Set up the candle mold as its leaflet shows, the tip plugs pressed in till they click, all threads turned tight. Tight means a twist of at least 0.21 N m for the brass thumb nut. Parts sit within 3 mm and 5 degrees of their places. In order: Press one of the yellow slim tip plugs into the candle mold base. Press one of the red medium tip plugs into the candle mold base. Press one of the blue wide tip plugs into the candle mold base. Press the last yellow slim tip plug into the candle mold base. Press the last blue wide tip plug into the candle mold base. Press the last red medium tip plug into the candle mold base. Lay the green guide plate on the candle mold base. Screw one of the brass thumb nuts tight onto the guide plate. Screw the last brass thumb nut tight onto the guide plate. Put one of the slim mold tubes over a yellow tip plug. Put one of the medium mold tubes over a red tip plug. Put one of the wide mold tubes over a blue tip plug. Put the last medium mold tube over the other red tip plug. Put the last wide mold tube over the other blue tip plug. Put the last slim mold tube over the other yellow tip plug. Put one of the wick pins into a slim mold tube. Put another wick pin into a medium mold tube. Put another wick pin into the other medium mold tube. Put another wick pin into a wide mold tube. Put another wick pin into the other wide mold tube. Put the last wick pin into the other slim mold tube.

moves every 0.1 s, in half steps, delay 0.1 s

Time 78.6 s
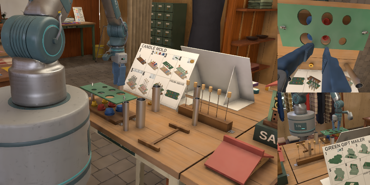C520 R477602564500600500440500580030e456464506

R514506544501438502500
R514508544502438499500
R514510544502438499500
R513510547502438499500
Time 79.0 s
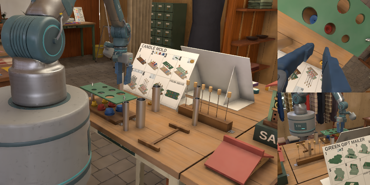C520 R480605574500600500410500544030e457471512

R514512544501438502500
R512514545501438502500
R514516544502440499500
R512518545502438499500
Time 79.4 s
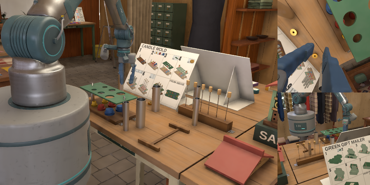C520 R483608584500600499400500499030e459480517

R512522545502438499500
R514528544500440500500
R513534542500442500500
R511542537503448501500
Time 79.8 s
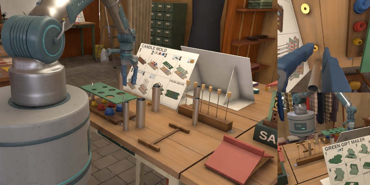C520 R486615594500600499411500455030e461492523

R507544527503460501500
R504538516502476499500
R500528506502490499500
R500514500
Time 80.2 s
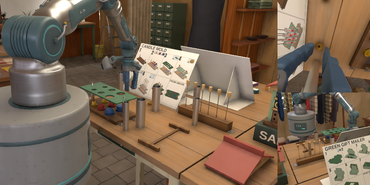C520 R487624599500600500422499437030e462502526

hold
hold
hold
hold
R498506496500498500512
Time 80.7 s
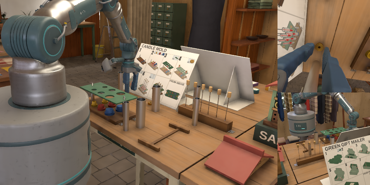C520 R487624599500600500422500438030e462503526

R498512496
R498510496
R498504496
R498510496
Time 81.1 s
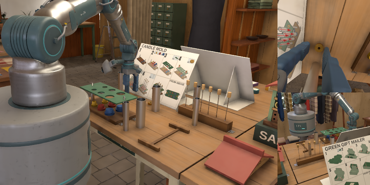C520 R487627599500600500423500437042e462504527

R498520496
R501524497
R502518499
R502510499
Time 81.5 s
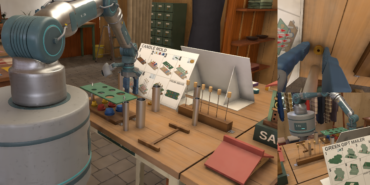C520 R487632599500600500423500437042e463508527

hold
R499498498
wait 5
R498494496
hold
